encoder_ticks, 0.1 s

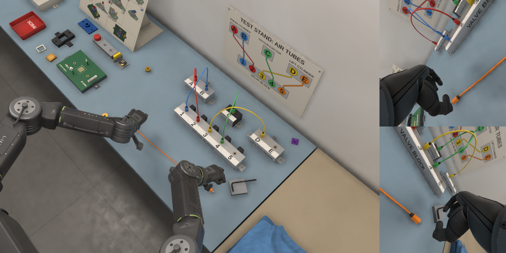R joints 89 12 -116 68 -130 63 -112, 664 -96 70, 5 -35 -94, 100 4 4, 14, tips 14 21 90, 14 58 91, 5 36 62, -8 34 56, -18 33 50. L joints 78 42 -97 89 34 -75 67, 612 275 70, -2 36 -93, -98 -20 -6, 14, tips 14 -21 91, 14 -58 92, 5 -36 62, -8 -34 55, -18 -33 50. Torso joints 715. Base. Camera 291 -385 1235, 34 38 -86, 74 -68 -1
3056,2186,730,2822,568,2765,775,14,14,21,90,14,58,91,5,36,62,-8,34,56,-18,33,50,2930,2528,941,3066,2433,1190,2815,14,14,-21,91,14,-58,92,5,-36,62,-8,-34,55,-18,-33,50,715,0,0,2048

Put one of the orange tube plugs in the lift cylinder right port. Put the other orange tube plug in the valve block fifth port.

3042,2107,687,2775,559,2825,728,14,15,21,90,14,57,91,6,36,62,-8,34,56,-17,33,51,2932,2526,897,3034,2406,1187,2727,14,14,-21,91,14,-58,92,5,-36,62,-8,-34,55,-18,-33,49,715,0,0,2048
